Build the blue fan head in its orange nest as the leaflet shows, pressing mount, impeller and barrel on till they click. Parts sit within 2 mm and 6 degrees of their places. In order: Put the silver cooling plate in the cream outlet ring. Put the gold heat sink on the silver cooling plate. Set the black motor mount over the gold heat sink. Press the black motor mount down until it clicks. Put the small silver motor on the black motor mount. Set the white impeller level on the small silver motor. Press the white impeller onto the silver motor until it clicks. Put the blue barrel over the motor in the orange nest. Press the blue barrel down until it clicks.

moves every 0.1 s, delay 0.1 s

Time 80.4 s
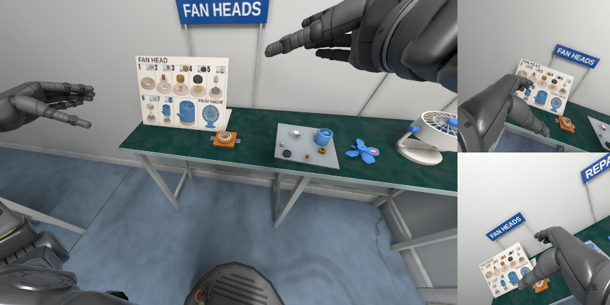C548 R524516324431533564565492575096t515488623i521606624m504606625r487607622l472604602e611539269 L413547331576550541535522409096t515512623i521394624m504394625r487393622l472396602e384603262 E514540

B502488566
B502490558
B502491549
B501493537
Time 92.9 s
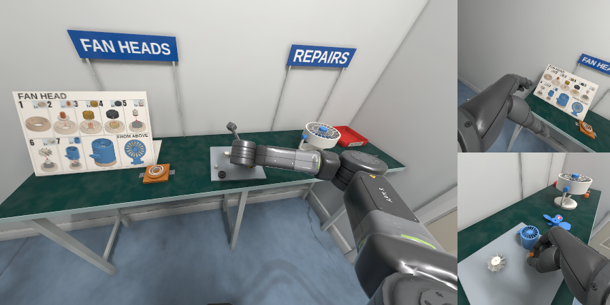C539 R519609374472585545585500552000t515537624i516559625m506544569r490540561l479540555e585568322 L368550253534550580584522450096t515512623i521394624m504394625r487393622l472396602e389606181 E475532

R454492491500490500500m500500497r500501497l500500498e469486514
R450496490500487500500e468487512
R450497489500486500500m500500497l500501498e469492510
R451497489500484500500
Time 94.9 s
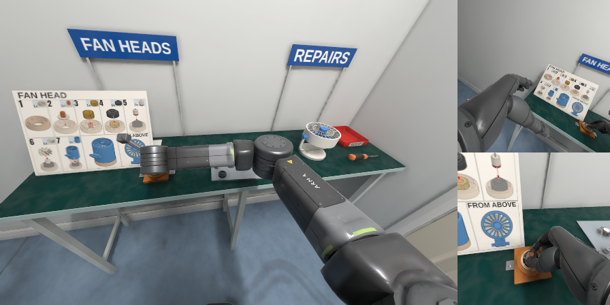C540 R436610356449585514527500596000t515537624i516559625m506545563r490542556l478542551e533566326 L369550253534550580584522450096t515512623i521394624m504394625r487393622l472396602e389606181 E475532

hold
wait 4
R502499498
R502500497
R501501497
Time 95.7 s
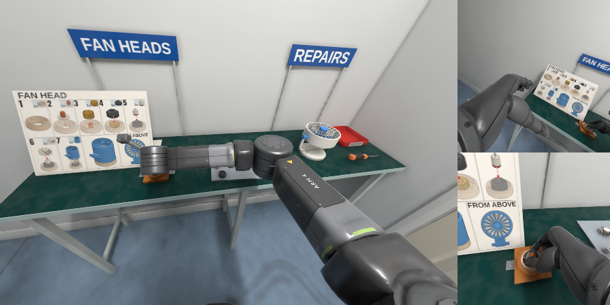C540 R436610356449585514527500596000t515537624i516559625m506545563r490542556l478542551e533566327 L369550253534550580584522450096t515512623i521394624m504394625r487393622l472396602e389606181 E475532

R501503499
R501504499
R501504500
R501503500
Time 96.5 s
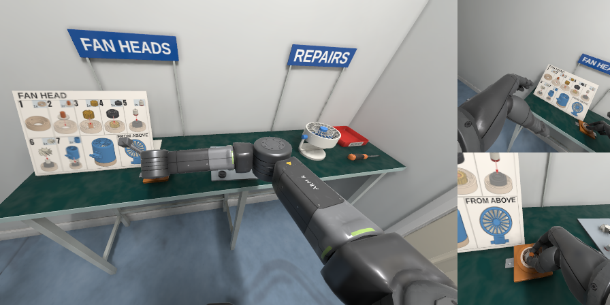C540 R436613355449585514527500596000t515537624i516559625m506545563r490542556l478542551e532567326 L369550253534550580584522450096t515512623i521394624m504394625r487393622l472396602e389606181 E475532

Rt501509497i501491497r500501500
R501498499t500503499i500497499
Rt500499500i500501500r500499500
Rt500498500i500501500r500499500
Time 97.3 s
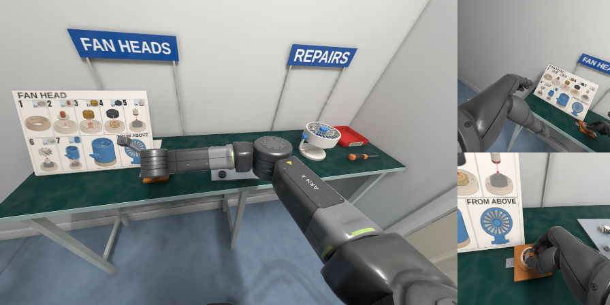C540 R436611355449585514527500596005t515534624i516562625m506545563r490542556l478542551e533566326 L369550253534550580584522450096t515512623i521394624m504394625r487393622l472396602e389606181 E475532

Ri500499500m500498504r500498503l501497503
Ri500499500m500499507r500499506l501498505
Rm500499504r500499504l501499503
Rm500500503l500501504
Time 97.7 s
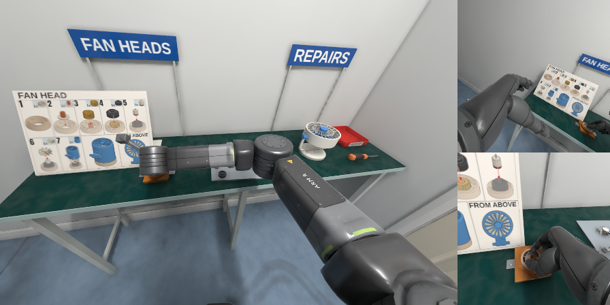C540 R436609355449585514527500596007t515531624i516562625m507543568r490540560l478539554e533565327 L369550253534550580584522450096t515512623i521394624m504394625r487393622l472396602e389606181 E475532

Rt500502500i500497500m500500506r500500505l500500505
Rt500504500i500495500
Ri500495500
Rt500504500
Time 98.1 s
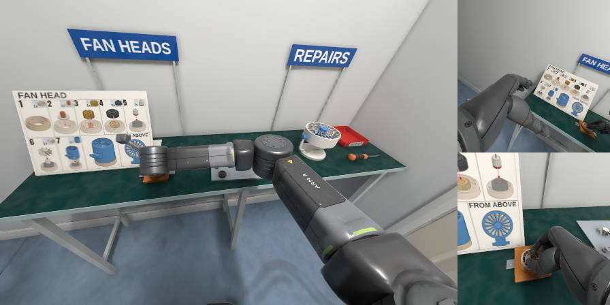C540 R436609355449585514527500596003t515533624i516559626m507543574r490540566l478539560e533565327 L369550253534550580584522450096t515512623i521394624m504394625r487393622l472396602e389606181 E475532

Rt500502499i501497499l501500500
Rt500506498i501493497m500500498r500500498l501500498
R502498500t500499500i500499500m499500500r500500501l501500500
R503499501t500502500i500498500m500500499r500500499l500500499
R504500502t501505499i501495499m500500497r500501498l500500498
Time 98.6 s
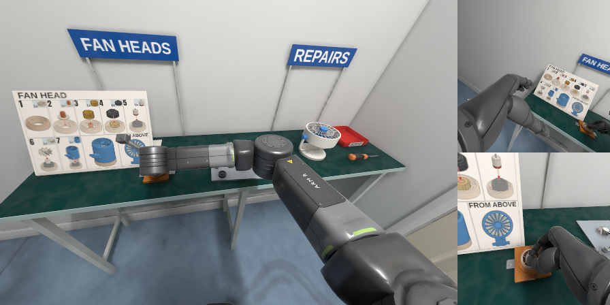C540 R436609355449585514527500596000t515538623i517553624m506543573r490540565l479539559e533565327 L369550253534550580584522450096t515512623i521394624m504394625r487393622l472396602e389606181 E475532

R504502501t501509497i502491496r500500497
R502503500t499498501i499504501m500500502r500500501l500500501
R501503499i499506502
hold
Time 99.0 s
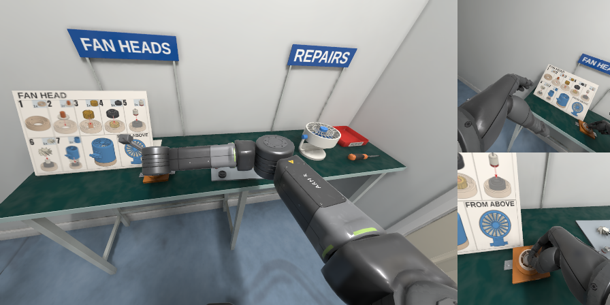C540 R437611356449585514527500596000t515539623i517553624m506543573r490540564l479539558e533566327 L369550253534550580584522450096t515512623i521394624m504394625r487393622l472396602e389606181 E475532

R501500499r500500501
hold
hold
Rt500499501
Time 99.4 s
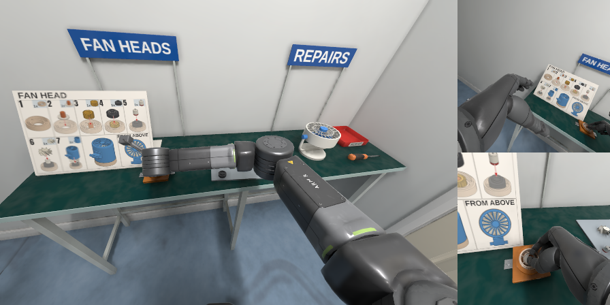C540 R437611356449585514527500596000t515537624i516557626m506543575r490540566l478539559e534566327 L369550253534550580584522450096t515512623i521394624m504394625r487393622l472396602e389606181 E475532

Rt500496501i500503500
R501496500t500490500i499508499
R502493500t500484500i499513500
R509491500i499513500
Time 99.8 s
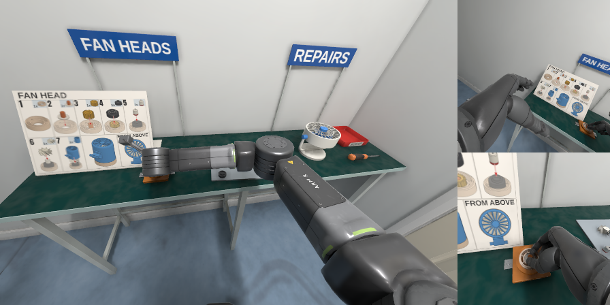C540 R437611356449585514527500596004t515533625i516560625m506543575r490540566l478539559e534566327 L369550253534550580584522450096t515512623i521394624m504394625r487393622l472396602e389606181 E475532

R518493501
R529495503500501501500t500498500
R538496504500502501500
R546497505500504501500i500501500
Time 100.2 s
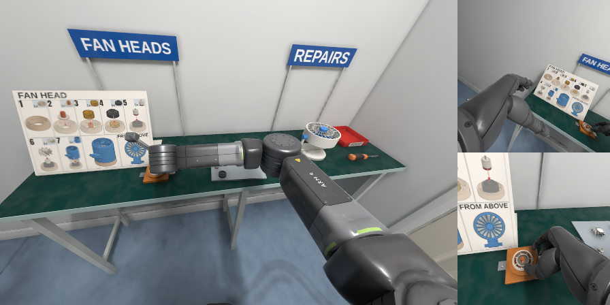C540 R443608356449585515527500596023t515520625i515572625m506543575r490540566l478539559e540565328 L369550253534550580584522450096t515512623i521394624m504394625r487393622l472396602e389606181 E475532

R551498506500505501500
R554499506500507501500
R554499505501508501500
R554498505501509501500
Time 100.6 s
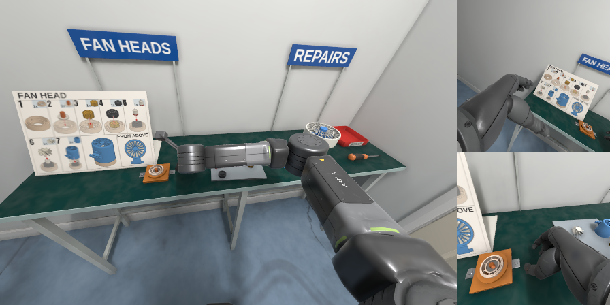C540 R463608359449584519534500594023t515520625i515573626m506543575r490540566l478539559e558564329 L369550253534550580584522450096t515512623i521394624m504394625r487393622l472396602e389606181 E475532

R555498505501509501500
R554498505501510502500
R554499505501510502500
R554498506501510502500
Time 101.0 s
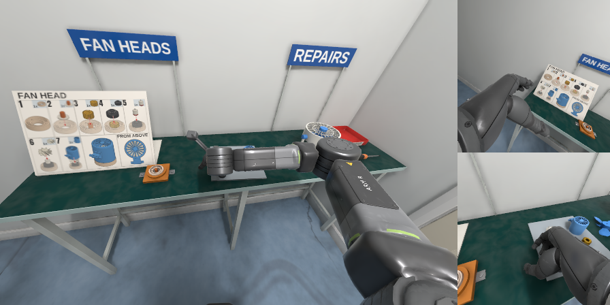C540 R488607362450582528548499588023t515520625i515573626m506543575r490540566l478539559e581564324 L368550253534550580584522450096t515512623i521394624m504394625r487393622l472396602e389606181 E475532

R553498506500509501500
R554499506500509501500
R554499505501508501500
R553498505501507501500
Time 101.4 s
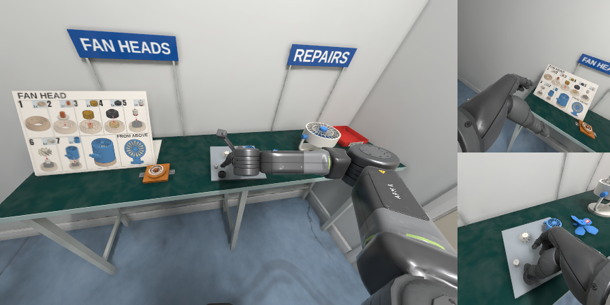C540 R507607364452581534558500582023t515520625i515573626m506543575r490540566l478539559e593564318 L368550253534550580584522450096t515512623i521394624m504394625r487393622l472396602e389606181 E475532

R551498506501506501500
R544499505500504501500
R537499504
R528498503
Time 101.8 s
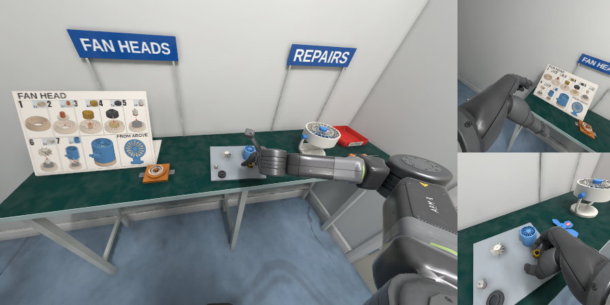C540 R530606367454580539565500576023t515520625i515573626m506543575r490540566l478539559e611561304 L368550253534550580584522450096t515512623i521394624m504394625r487393622l472396602e388606181 E475532

R520499503
R510499501
hold
hold
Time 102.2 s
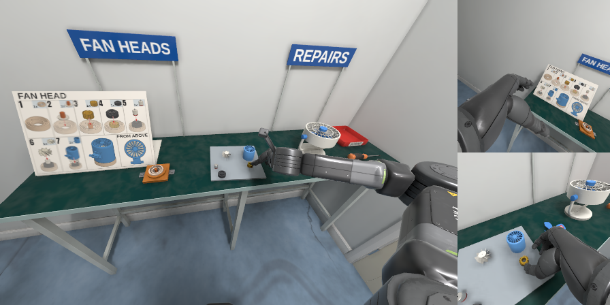C540 R537606368454580539565500576023t515520625i515573626m506543575r490540566l478539559e615560300 L368550253534550580584522450096t515512623i521394624m504394625r487393622l472396602e388606181 E475532

hold
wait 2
R499500501
hold
hold
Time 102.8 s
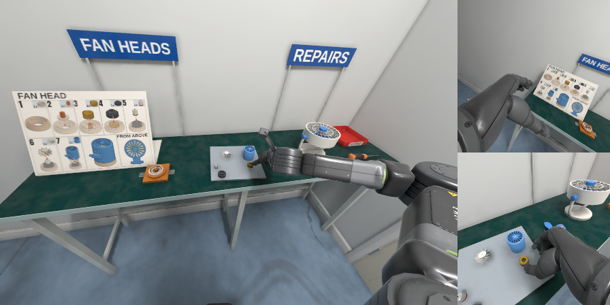C540 R536606368454580539565500576023t515520625i515573626m506543575r490540566l478539559e614561301 L368550253534550580584522450096t515512623i521394624m504394625r487393622l472396602e388606181 E475532

hold
R496505503
R492510506
R490515508e488504512
R490517507e490502511
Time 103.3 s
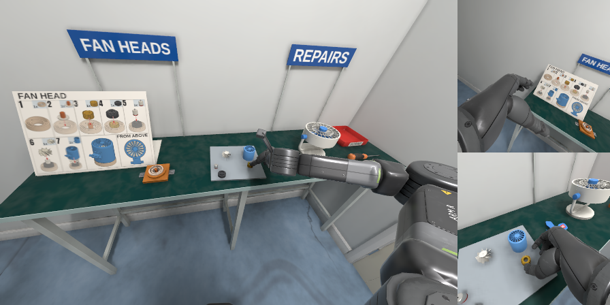C540 R534609370454580539565500576023t515520625i515573626m506543575r490540566l478539559e612562304 L368550253534550580584522450096t515512623i521394624m504394625r487393622l472396602e388606181 E475532

R494514505
R498511502
R501505500
hold
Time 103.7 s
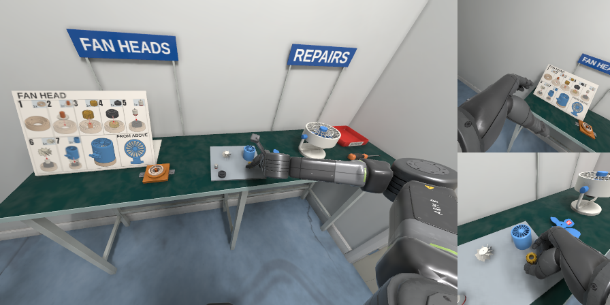C540 R532614371454580539565500576023t515520625i515573626m506543575r490540566l478539559e610563306 L368550253534550580584522450096t515512623i521394624m504394625r487393622l472396602e389606181 E475532

hold
Rt500505500i500497500
R500500499t500507500i500495500
Ri500495500
Rt500506500i500495500
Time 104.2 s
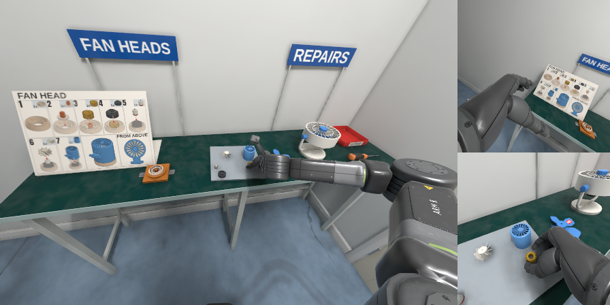C540 R532615371454580539565500576018t515524625i515571626m506543575r490540566l478539559e610563306 L368550253534550580584522450096t515512623i521394624m504394625r487393622l472396602e388606181 E475532

R500499500t500506500i500495500
Rt500505500i500495500
Rt500503499i500496499
Rt501508497i501491497m500500498r500500498l501500499
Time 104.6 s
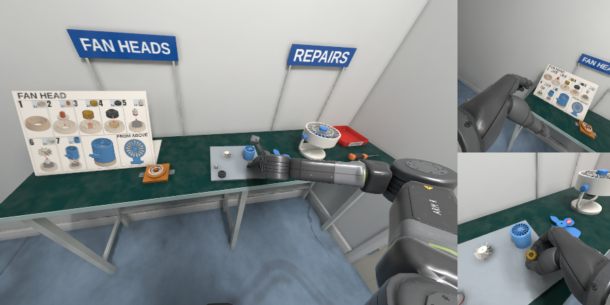C540 R532615371454580539565500576011t515529625i515567626m506543575r490540566l478539559e610563306 L368550253534550580584522450096t515512623i521394624m504394625r487393622l472396602e388606181 E475532

Rt501514495i502486495m500500497r500500497l501500497
Rt501515495i502486496m500500497
R500498500m500500497r500500497l501500497
R499490500t501515496m500500497r500500497
R497482499t501514496m500500497l500500498
